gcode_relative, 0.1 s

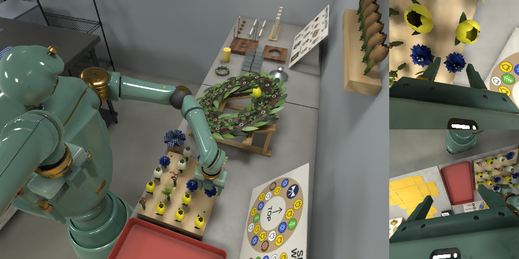R 308 -165 432, 0 0 -100, 0 100 0, 110. L 535 146 66, 0 0 -100, 100 1 0, 62. Base. Camera 662 -338 971, -24 62 -75, 94 35 -1

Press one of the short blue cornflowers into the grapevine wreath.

T2 G91 G1 X0.1 Y-0.1 Z-5.1
